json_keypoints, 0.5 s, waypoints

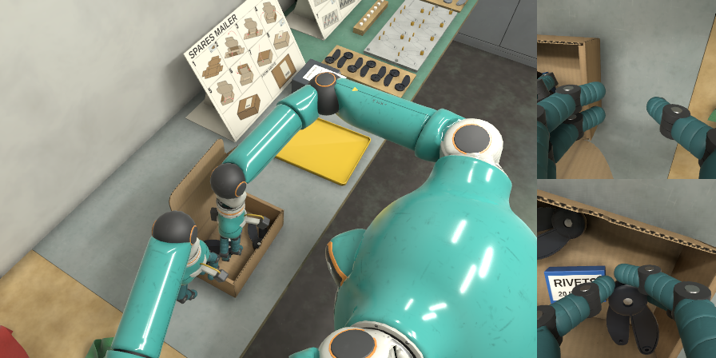R 414 38 881, -3 6 -100, -38 92 7, 12, tips 0 -18 145, 12 -1 144, -12 23 147. L 400 179 955, 0 -10 -100, -4 99 -10, 34, tips 0 26 145, 12 -25 146, -12 -25 147. Base. Camera 35 472 1881, 33 -51 -79, -84 -54 -1
{"right": {"points": [418.3, 30.7, 1000.9, 420.4, 23.3, 880.1, 408.2, 52.6, 882.3], "thumb": [0.0, -18.2, 145.2], "index": [11.5, -1.4, 143.8], "middle": [-11.5, 22.8, 146.7]}, "left": {"points": [399.2, 190.4, 1074.0, 398.6, 205.2, 951.9, 400.7, 151.9, 957.3], "thumb": [0.0, 25.5, 145.2], "index": [11.5, -25.1, 146.4], "middle": [-11.5, -25.4, 147.0]}, "base": [0.0, 0.0, 0.000]}

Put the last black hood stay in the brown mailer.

{"right": {"points": [416.1, 28.3, 942.9, 414.8, 29.5, 822.5, 408.0, 48.2, 824.4], "thumb": [0.0, -12.2, 143.2], "index": [11.5, -1.0, 144.3], "middle": [-11.5, 13.6, 144.5]}, "left": {"points": [399.2, 190.5, 1074.1, 398.6, 205.4, 952.0, 400.7, 151.8, 957.4], "index": [11.5, -24.5, 146.1], "middle": [-11.5, -25.5, 147.0]}, "base": [-0.1, 0.0, 0.000]}
